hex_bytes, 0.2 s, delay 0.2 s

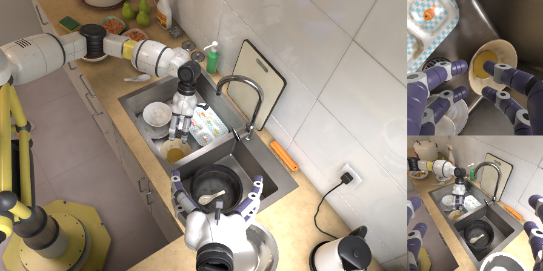R 120 965 403, 8 45 89, 100 -6 -6, 202, tips 29 -117 235, 29 116 235, -29 116 235, -29 -116 235. L 18 1554 915, -9 89 -45, -15 -45 -88, 28, tips 29 27 235, 29 -27 235, -29 -27 235, -29 26 235. Camera 1648, 8 86 51, 100 -9 0

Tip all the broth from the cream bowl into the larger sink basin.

8028008038018007FF0008008008008008008008008008008008008007F37E58548008017FFDC0800800800800800800800800800800800800
